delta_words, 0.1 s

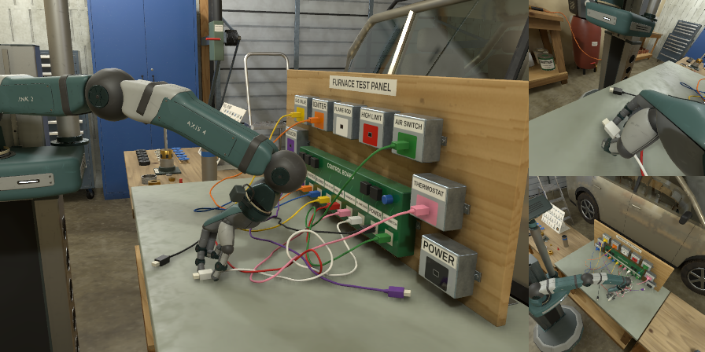R -103 379 789, -26 90 -35, -66 9 74, 18, tips 15 24 124, 15 69 125, 6 44 74. Base. Camera 395, 0 24 97, 100 0 0

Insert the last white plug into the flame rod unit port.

R right 1 down 2 tipaway 0 open 1t500500500i499503501m500500500 B500500500
